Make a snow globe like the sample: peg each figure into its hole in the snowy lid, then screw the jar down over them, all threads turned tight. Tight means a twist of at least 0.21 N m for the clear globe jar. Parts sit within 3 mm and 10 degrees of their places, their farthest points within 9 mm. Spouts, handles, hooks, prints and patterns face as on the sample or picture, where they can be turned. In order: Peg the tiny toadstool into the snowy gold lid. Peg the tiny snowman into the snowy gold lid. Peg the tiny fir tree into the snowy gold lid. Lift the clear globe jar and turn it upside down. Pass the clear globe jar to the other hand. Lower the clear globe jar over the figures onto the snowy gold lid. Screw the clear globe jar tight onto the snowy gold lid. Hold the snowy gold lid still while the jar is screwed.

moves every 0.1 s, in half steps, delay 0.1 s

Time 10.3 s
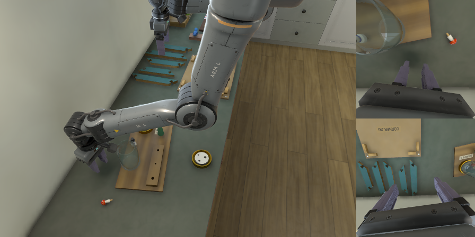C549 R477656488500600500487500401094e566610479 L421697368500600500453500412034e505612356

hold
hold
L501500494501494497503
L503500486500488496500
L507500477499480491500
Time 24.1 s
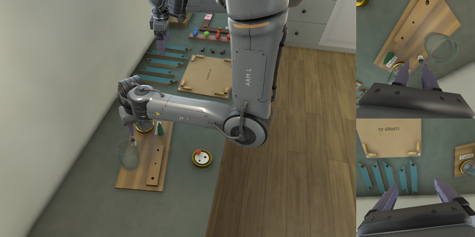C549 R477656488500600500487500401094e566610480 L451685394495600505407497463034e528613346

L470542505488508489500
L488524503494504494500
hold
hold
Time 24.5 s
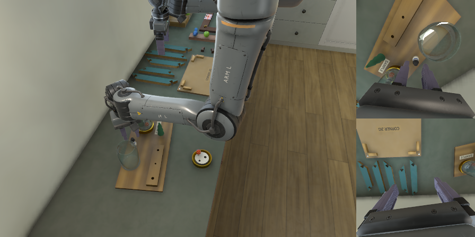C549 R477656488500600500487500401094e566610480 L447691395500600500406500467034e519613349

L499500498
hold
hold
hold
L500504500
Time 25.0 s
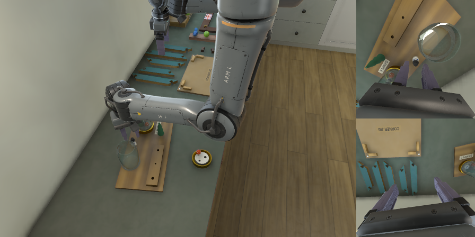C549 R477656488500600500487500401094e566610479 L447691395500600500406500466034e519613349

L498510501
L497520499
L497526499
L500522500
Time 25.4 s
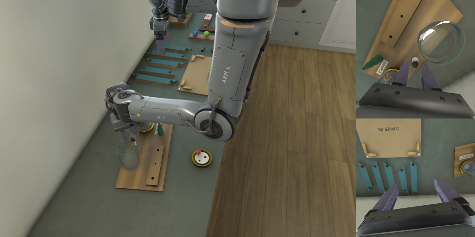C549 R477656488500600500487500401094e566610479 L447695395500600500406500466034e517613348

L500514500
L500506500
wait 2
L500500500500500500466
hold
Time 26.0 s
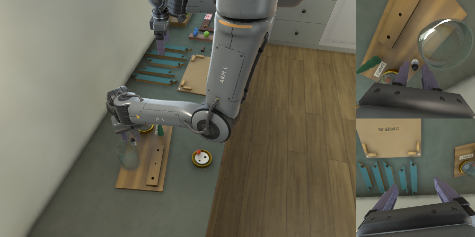C549 R477656488500600500487500401094e566610479 L447696395500600500406500466034e516613348

hold
hold
hold
hold
hold
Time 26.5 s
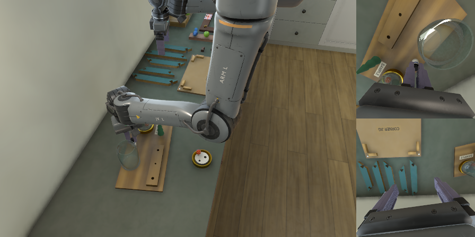C549 R477656488500600500487500401094e566610479 L447696395500600500406500466010e516613348

hold
L500492500
L500478500
L506462501
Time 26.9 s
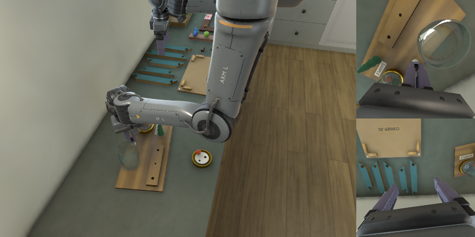C549 R477656488500600500487500401094e566610479 L447694395500600500406500466010e517613348

L513446499500498500500
L530450491500492500500
L555470482499484498500
L581488475499478498500
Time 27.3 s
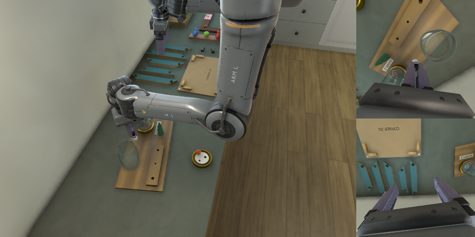C549 R477656488500600500487500401094e566610479 L453685393500600500408500460010e528613348

L598498472500474500500
L606500469500472500500
L607500468500470500500
L607502471500470500500
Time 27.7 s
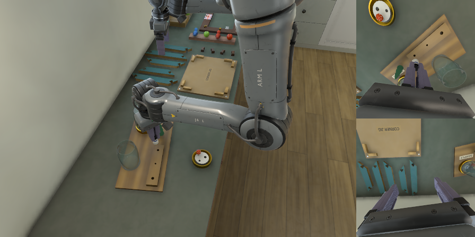C549 R477656488500600500487500401094e566610479 L476684386500600500419500442010e546608336

L608502470500470500500
L606500469500472500500
L603500468500472500500
L590502474500474500500
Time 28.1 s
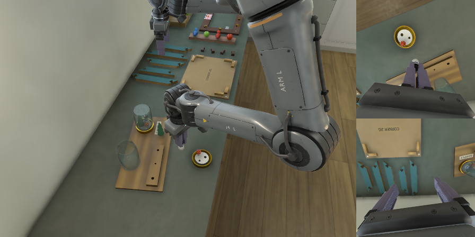C549 R477656488500600500487500401094e566610479 L499684380500600500433500425010e555597316

L572504479500480500500
L545508486499488498500
L520516494
L506516501
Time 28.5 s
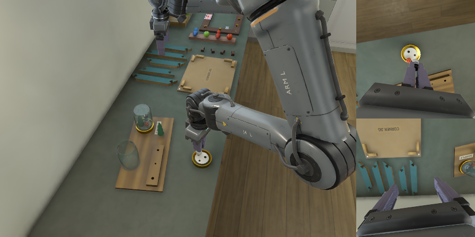C549 R477656488500600500487500401094e566610479 L510686376500600499442500419010e555592308

hold
L500502500
hold
hold
hold
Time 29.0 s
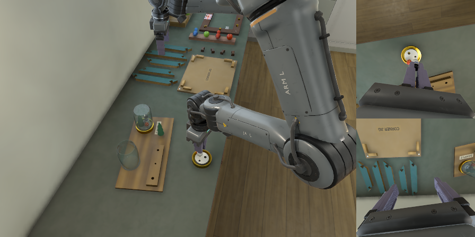C549 R477656488500600500487500401094e566610479 L510687376500600499441500419010e555593309

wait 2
L498508501
L498516501
L498526501
L500534500
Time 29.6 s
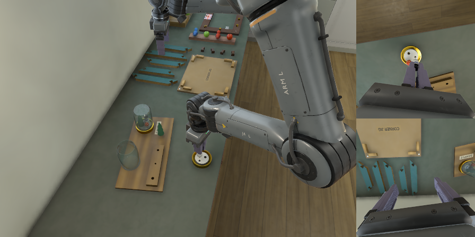C549 R477656488500600500487500401094e566610479 L510691377500600499441500419010e554594310

L500532500
L500526500
L499520498
L500520500
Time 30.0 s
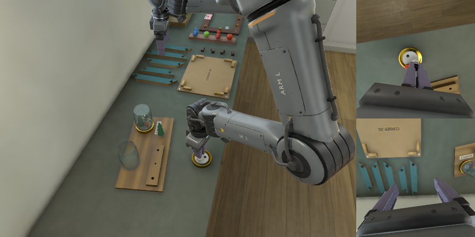C549 R477656488500600500487500401094e566610480 L510696377500600499441500419010e553595312

L502522499
L502520499
L502518499
hold
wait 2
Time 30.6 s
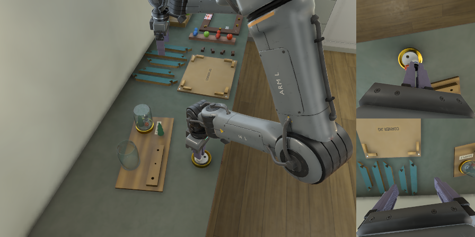C549 R477657488500600500487500401094e566610479 L509697377500600499441500419010e553596313

hold
L503510498
L503502498500500500524
L503500498
hold
L500500500
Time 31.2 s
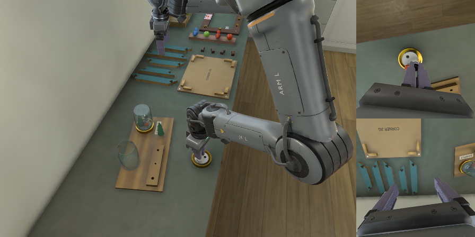C549 R477656488500600500487500401094e566610479 L510697377500600499441500419015e553596312

hold
hold
L500498500
L498486501
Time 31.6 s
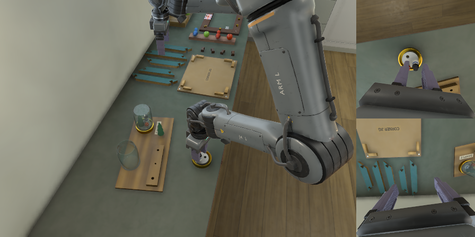C549 R477656488500600500487500401094e566610479 L510697377500600499441500419034e553596312

L493470504500498500500
L480452517500492500500
L462440533500486500500
L439454553500480500500
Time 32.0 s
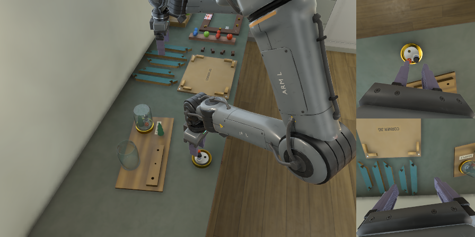C549 R477656488500600500487500401094e566610479 L505687380500600500446500416034e555596314

L423476565500474500500
L417492571500472500500
L415496572500472500500
L417498571500472500500
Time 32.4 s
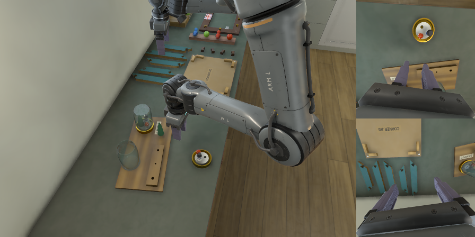C549 R477656488500600500487500401094e566610480 L488684395500600500464500407034e547607331

L420500569501474502500
L437500554501478502500
L455500538500484500500
L477500519500492500500
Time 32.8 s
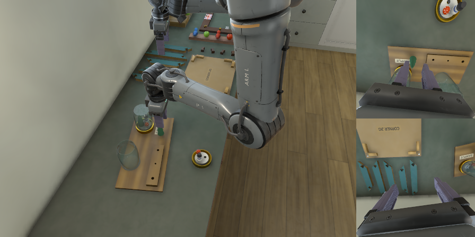C549 R477656488500600500487500401094e566610480 L474684407500600500480500402034e536612344

hold
L500502500
hold
hold
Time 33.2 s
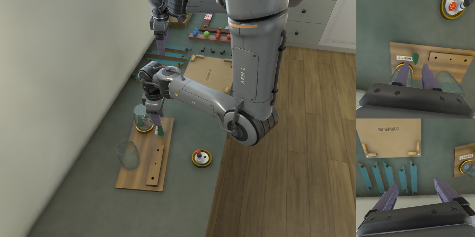C549 R477656488500600500487500401094e566610479 L473684408500600500481500402034e535612345

hold
hold
L500508500
L500520500
L500536500
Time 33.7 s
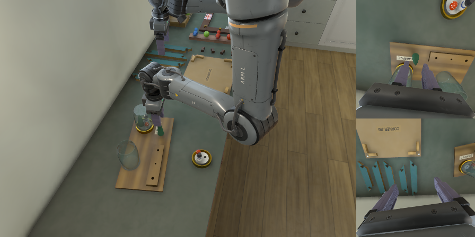C549 R477656488500600500487500401094e566610479 L473686408500600500481500402034e535612345

L500546500
L501538502
L500526500
L500514500
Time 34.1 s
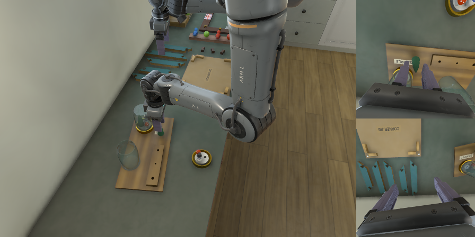C549 R477656488500600500487500401094e566610480 L473694408500600500481500402034e534613348

hold
hold
L500500500500500500466
hold
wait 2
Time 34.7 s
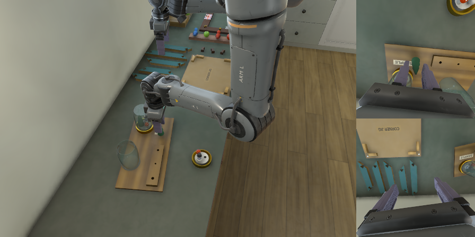C549 R477656488500600500487500401094e566610479 L473695408500600500481500402030e534613348

hold
hold
L500496500
L500486500
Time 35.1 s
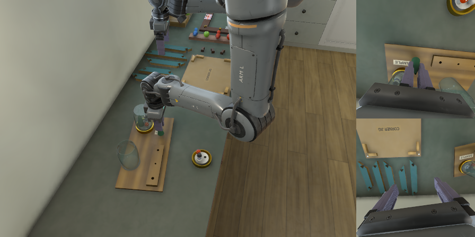C549 R477656488500600500487500401094e566610479 L473695408500600500481500402015e534613348

L502470499
L507446496500498500500
L517428489500494500500
L536438475500488500500
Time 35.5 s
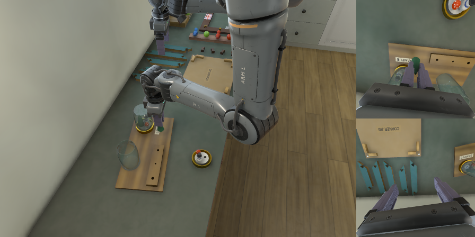C549 R477656488500600500487500401094e566610479 L474684407500600500483500401014e536612343

L558458461499484498500
L579480448499478498500
L590494441500474500500
L595500438500472500500
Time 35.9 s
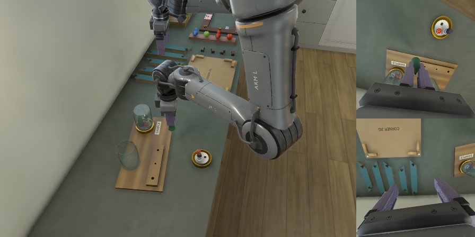C549 R477656488500600500487500401094e566610479 L490678397500600500499500400014e546606328

L594500439500472500500
L589500442500474500500
L582502446500476500500
L564506460499482498500
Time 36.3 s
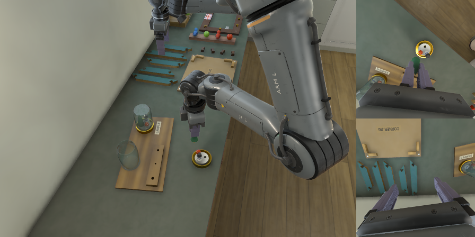C549 R477656488500600500487500401094e566610479 L510678384500600500519501402014e555595313

L542512473499488498500
L519526488
L507536496e516500514
L502528499e506504510
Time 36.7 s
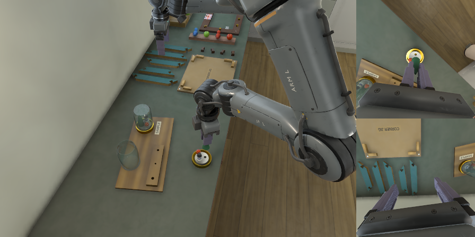C549 R477656488500600500487500401094e566610479 L516683381501600500524500403014e560592312

L497512499e503502505
Le502500503
hold
hold
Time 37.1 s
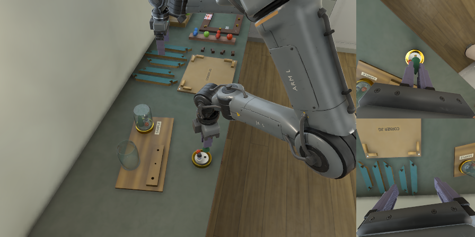C549 R477656488500600500487500401094e566609479 L516684380500600500524500403014e561592313

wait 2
L500508500
L498518501
L498528501
L498534501
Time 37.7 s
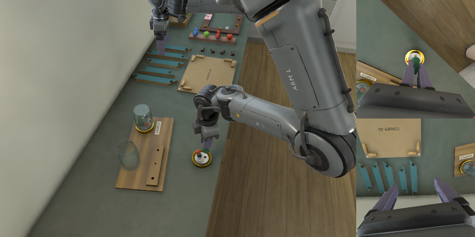C549 R477656488500600500487500401094e566610479 L515687381501600500524500403014e562593315

L500534500
L500528500
L500522500
L500520500
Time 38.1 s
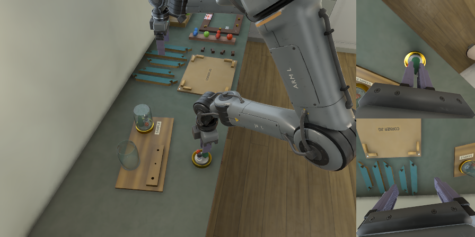C549 R477656488500600500487500401094e566609479 L515694381501600500524500403014e562595319

L501520497
L501520497
L502516499
hold
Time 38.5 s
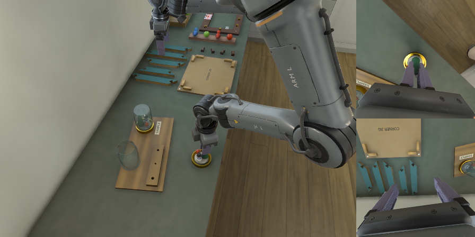C549 R477656488500600500487500401094e566609479 L515696381500600500524500403014e563595320

hold
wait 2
L503508498
L503502498500500500520
L502500499
